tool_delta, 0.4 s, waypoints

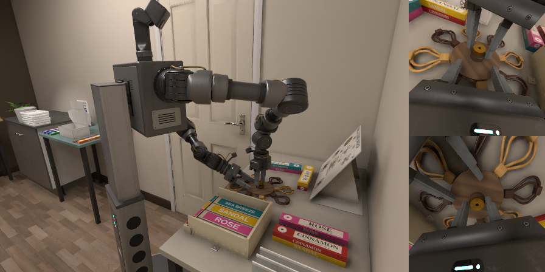R 246 534 953, 0 100 0, 72 0 69, 38. L 201 551 970, 83 44 -33, -37 0 -93, 66. Base. Camera 1423, -1 30 95, 100 4 0

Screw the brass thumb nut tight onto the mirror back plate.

R499501500500500484480 L494498501501498499501
